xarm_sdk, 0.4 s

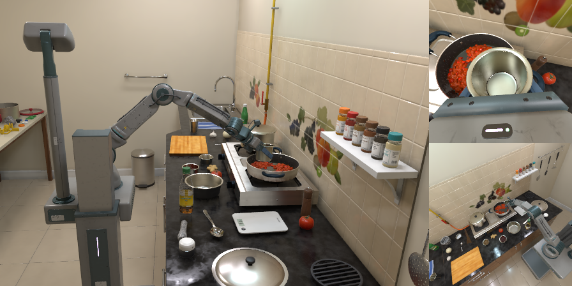R 67 -764 257, 10 -75 -66, -96 -24 13, 80. Base. Camera -1566 -272 861, 94 -14 -31, -14 -99 3
arm.set_servo_cartesian([67.4, -763.8, 257.4, 169.2, -47.9, -67.8])
arm.set_gripper_position(620)
base.move(0.0, 0.0, 0.0)

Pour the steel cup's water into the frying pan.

arm.set_servo_cartesian([154.1, -739.0, 267.0, 180.5, -52.5, -79.3])
arm.set_gripper_position(463)
base.move(-0.1, 0.0, 0.0)
